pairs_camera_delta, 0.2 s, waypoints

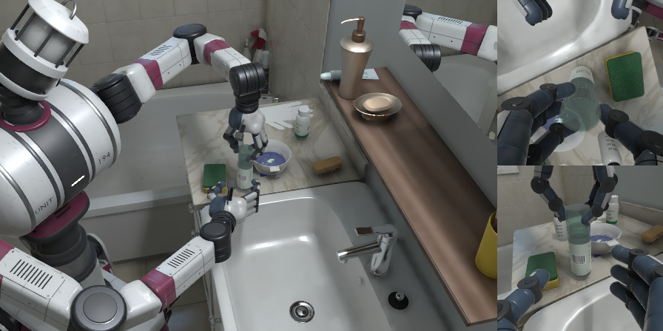R -30 61 1365, 19 -48 86, 98 15 -13, 68, tips 0 -44 145, 23 42 147, 0 42 147, -23 41 146. L -6 -41 1417, -2 73 68, -96 -21 21, 35, tips 0 27 144, 23 -14 146, 0 -26 146, -23 -6 145. Camera 1084, 1 -73 -68

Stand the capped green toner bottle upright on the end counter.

R: position x=-1 y=+0 z=-1 rotation rx=+0.1 ry=-0.5 rz=-0.5 grip=+1 thumb thumb_x=+0 thumb_y=+0 thumb_z=+0 index index_x=+0 index_y=-1 index_z=+0 ring ring_x=+0 ring_y=+0 ring_z=+0 | L: position x=+0 y=+4 z=+4 rotation rx=+0.0 ry=+0.2 rz=+0.0 grip=-15 thumb thumb_x=+0 thumb_y=-31 thumb_z=-13 index index_x=+0 index_y=+21 index_z=-10 middle middle_x=+0 middle_y=+23 middle_z=-8 ring ring_x=+0 ring_y=+7 ring_z=-3
